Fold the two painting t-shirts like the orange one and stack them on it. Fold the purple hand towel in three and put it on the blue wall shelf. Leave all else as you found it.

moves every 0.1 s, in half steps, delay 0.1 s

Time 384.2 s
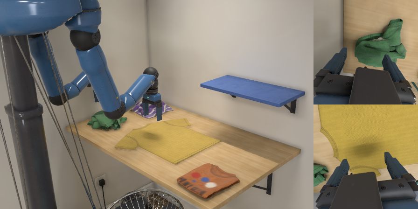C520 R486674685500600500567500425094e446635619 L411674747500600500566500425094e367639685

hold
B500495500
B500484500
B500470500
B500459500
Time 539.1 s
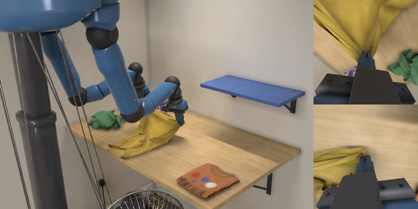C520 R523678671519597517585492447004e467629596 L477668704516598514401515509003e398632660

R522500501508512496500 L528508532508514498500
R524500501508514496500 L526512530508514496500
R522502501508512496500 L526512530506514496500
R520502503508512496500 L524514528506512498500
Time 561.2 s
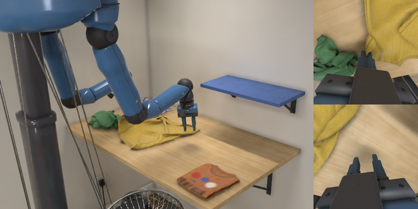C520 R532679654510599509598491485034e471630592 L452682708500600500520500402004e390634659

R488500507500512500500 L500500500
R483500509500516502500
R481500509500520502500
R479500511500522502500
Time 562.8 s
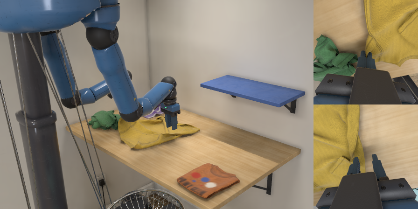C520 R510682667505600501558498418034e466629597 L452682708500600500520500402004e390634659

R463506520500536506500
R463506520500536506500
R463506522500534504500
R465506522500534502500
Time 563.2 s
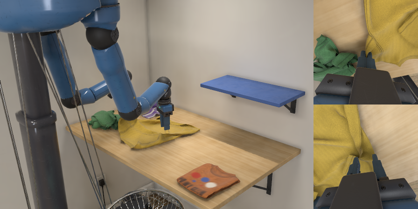C520 R500683672501600500530500405034e464628600 L452682708500600500520500402004e390634659

R465508520500534502500
R467512520500534500500
R469514518500532500500
R469514518500530500500
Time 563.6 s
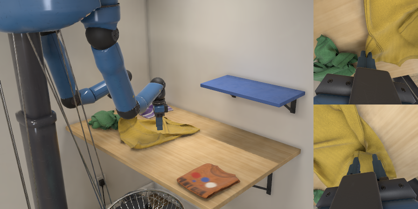C520 R493686676500600499505499400034e462628603 L452682708500600500520500402004e390634659

R471514518502528500500
R473516516502526500500
R475516515500524500500
R475514515500522500500
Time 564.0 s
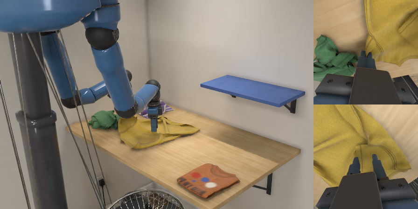C520 R488689679500600500487500401034e461627604 L452682708500600500520500402004e390634659

R479512513500520500500
R481510511500518500500
R486508507500514500500
R492504504502508500500
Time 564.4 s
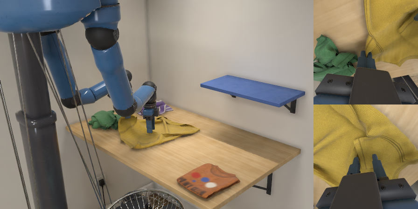C520 R483692682500600499471499404034e460627606 L452682708500600500520500402004e390634659

hold
hold
hold
R500504500
R500510502
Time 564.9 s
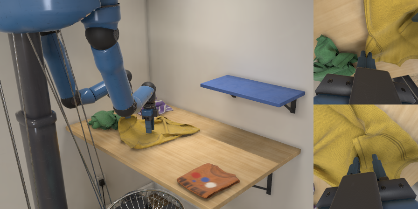C520 R482692683500600500470500405034e459627606 L452682708500600500520500402004e390634659

R500514502
R500518500
R502520502
R502520502
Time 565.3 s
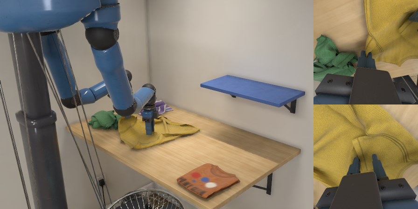C520 R482696683500600500470500405034e460626607 L452682708500600500520500402004e390634659

R500516502
R500512502
hold
hold
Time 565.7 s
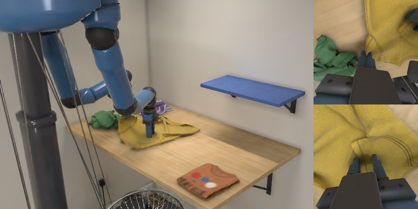C520 R483699683500600500470500405034e460626608 L452682708500600500520500402004e390634659

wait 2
R500502498500500500494
R498500496500500500490
R498500496
R498500496500500500490
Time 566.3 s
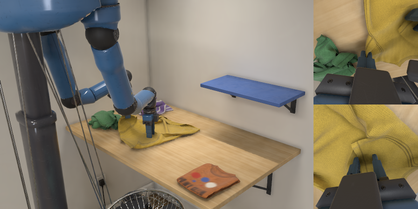C520 R482699683500600500470500405026e460626607 L452682708500600500520500402004e390634659

R500500498500500500490
R500502498500500500490
R498500498500500500497
R498500496500500500493
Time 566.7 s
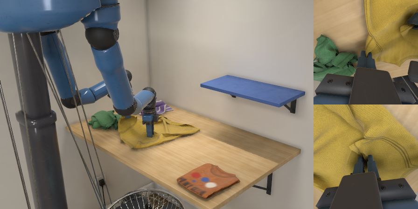C520 R482699682500600500470500405012e460626607 L452682708500600500520500402004e390634659

hold
R498500496
hold
R498502496
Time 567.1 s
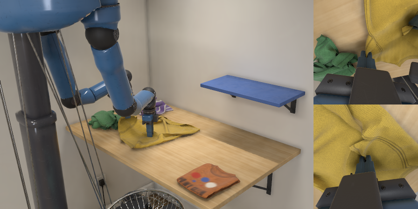C520 R482699682500600500470500405005e459627606 L452682708500600500520500402004e390634659

hold
hold
hold
R500494498
R498488494
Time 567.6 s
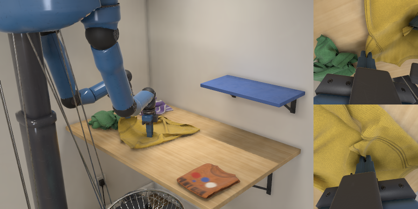C520 R482699681500600500470500405005e459627605 L452682708500600500520500402004e390634659

R498482492
R498476494
R498474494
R496478492
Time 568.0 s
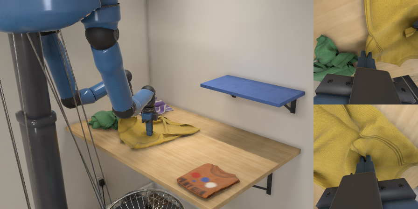C520 R482695680500600500470500405005e459628603 L452682708500600500520500402004e390634659

R496482492
R498484496
R500490498
hold
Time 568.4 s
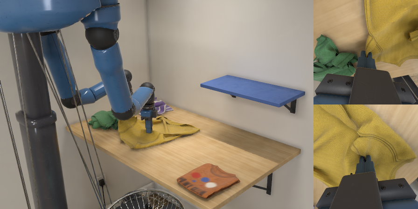C520 R481691679500600500470500405005e458629602 L452682708500600500520500402004e390634659

hold
hold
R502492496500494500500
R505484490500488500500
R507482486498484500500
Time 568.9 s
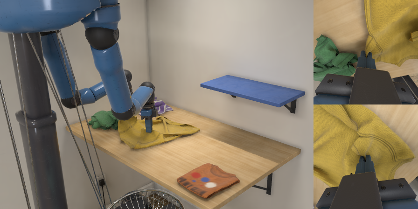C520 R482690678500600500473500404005e458629601 L452682708500600500520500402004e390634659

R507480482498482500500
R509478481500480500500 L500500500
R511476481500478500500
R513476477500474500500 L500502500
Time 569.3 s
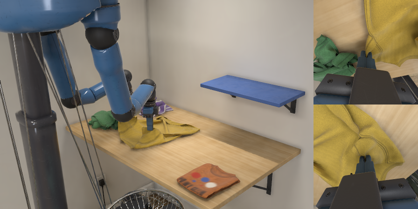C520 R483685674500600500487500401005e458630598 L452682708500600500520500402004e390634659

R516478475500472500500
R516480473500472500500 L500502500
R518480471498472500500
R520484469498470500500 L500502500
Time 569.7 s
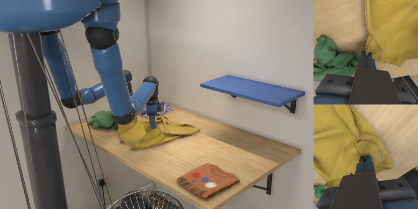C520 R487680669500600500509500400005e458631594 L452683708500600500520500402004e390634659

R522488467500468500500 L500502500
R522494465500466500500 L500504498
R524500463500464500500 L500504498
R528502462500464500500 L500504498500502500500
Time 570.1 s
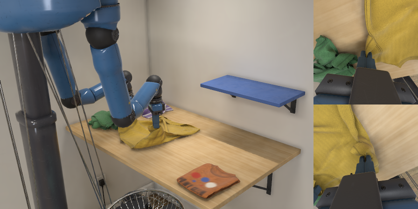C520 R492678661500600500533500406005e458633589 L452683708500600500520500402004e389634659

R531504458498464500500 L500506500
R533504456498464500500 L500508500
R533504456500464500500 L500508498
R533506456500464500500 L502508498500502500500
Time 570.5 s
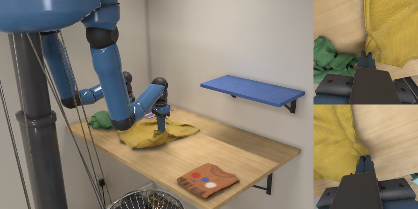C520 R499679652500600500558500418005e458634584 L452685708500600500519500402004e389634659

R533506458500464500500 L502508498
R530508460500466498500 L502508498
R526508464500470498500 L500508498
R524510465498474500500 L500510496500502500500
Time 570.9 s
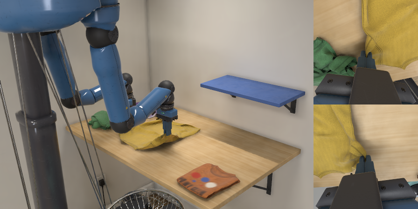C520 R506681643500600500577500437005e457635580 L452687708500600500519500402004e389634659

R524514467498478500500 L502510494
R522518469500480500500 L502510494
R522518471500482500500 L502508494
R520520475500482500500 L500508492500502500500
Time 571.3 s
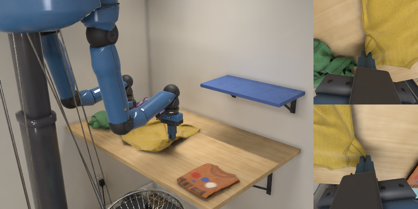C520 R511684636500600500587500451005e457635578 L453689707500600500518500402004e389634658

R517520477500482498500 L500510492
R517520477500484498500 L502510492
R515520479500486500500 L502508492
R513520483500486500500 L502508492
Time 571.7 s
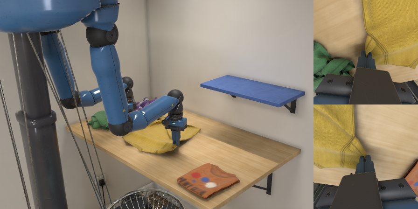C520 R515688631500600500592500461005e457635576 L453691705500600500517500402004e389635658

R511518485498488500500 L502508494
R509514487498490500500 L500506494500502500500
R507512490500492498500 L500504494
R504508494
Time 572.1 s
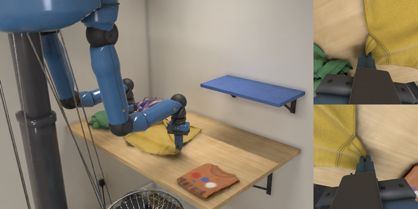C520 R517692628500600499595500470005e457635576 L454693704500600500517500401004e389635657

L500500500
R500498500500500500500
R500498500
L500500500
R496504494 L494504494
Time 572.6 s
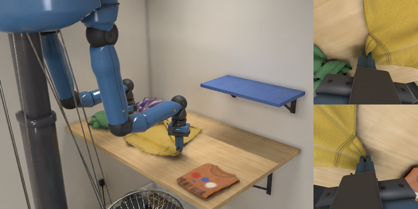C520 R518693627500600500596500472005e457635576 L454693703500600500517500401004e388635657

R493508488 L489508489
R489510481 L485510483
R485510479 L481510479
R483510475 L475510476
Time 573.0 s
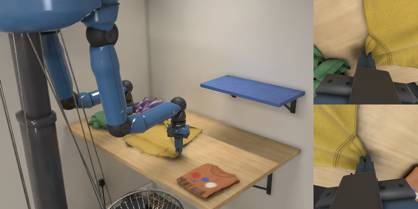C520 R516695624500600500596500471005e454635573 L451695700500600500517500401004e385635655

R481508475 L474508474
R479504475 L474504474
R478502473 L474502472
R478502473 L474502472
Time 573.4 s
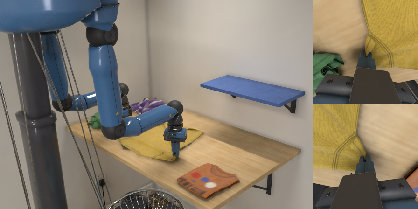C520 R512696620500600500596500472005e450636570 L446696696500600500517500401004e380636651

R477502475 L474502474
R479500477 L473500476
R479500479 L477500477
R483500483 L481500481
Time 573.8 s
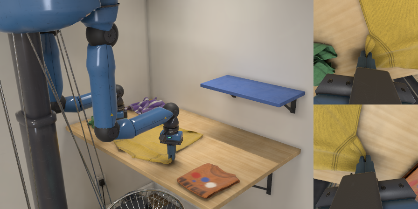C520 R507697613500600500596500471005e443636564 L440697689500600500517500401004e372636646

R487500485 L485500485
R492500492 L492500494
L496500498
R500500500
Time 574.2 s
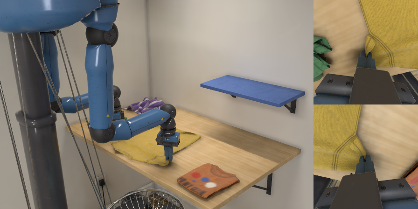C520 R505697611500600500596500472005e441635563 L438697687500600500516500401004e370635645

hold
hold
L500494500500498500500
L502490498500496500500
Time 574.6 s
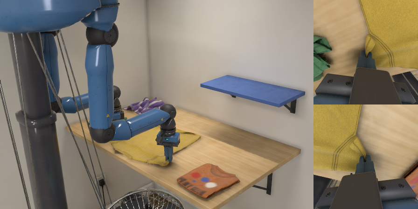C520 R505697611500600500596500471005e441635563 L438697686500600500517500401004e370635645

L504486496500494500500
L504482494500494500500
L506480492500492500500
L507480490500490500500
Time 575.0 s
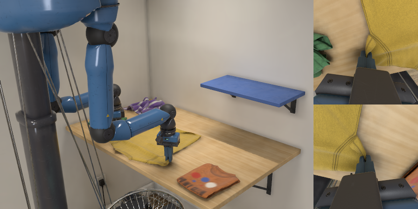C520 R505697611500600500596500471005e441635563 L438693686500600500522500402004e370635645

L509480491500490500500
L511480489500490500500
L513478487500490500500
L513478485500488500500
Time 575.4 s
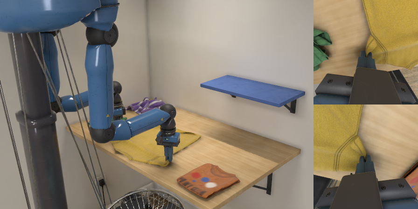C520 R505697611500600500596500471005e441635563 L440689684500600500528500404004e370635645

L515480483500484500500
L517480479500480500500
L522478475500480500500
L526478472500478500500
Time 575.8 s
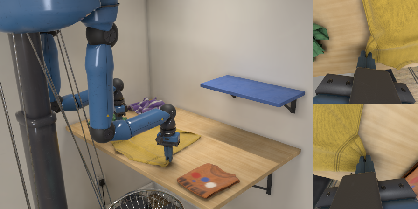C520 R505697611500600500596500471005e441635563 L444684679500600500542500409004e372636647

L528480468498478500500
L530482466498478500500
L530486466500476500500
L530492466500476500500
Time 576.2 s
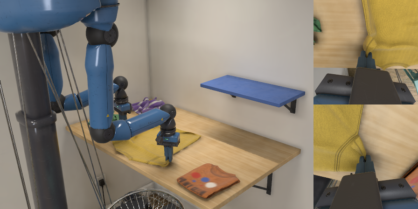C520 R505697611500600500596500471005e441635563 L450680673500600500554500416004e375636648

L530498466500476500500
L530502466498474500500
L530506464498472500500
L530510464500472498500
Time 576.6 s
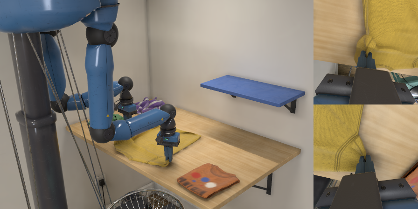C520 R505697611500600500596500471005e441635563 L457680664500600500571500430004e381636650

L528514466500472498500
L528514468500474500500
L526514472500476500500
L524516473498476500500
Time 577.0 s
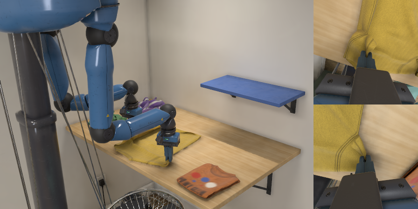C520 R505697611500600500596500471005e441635563 L464683657500600500584501446004e385635650

L521516477498480500500
L519516479500486500500
L517518481500488498500
L515520481500488498500
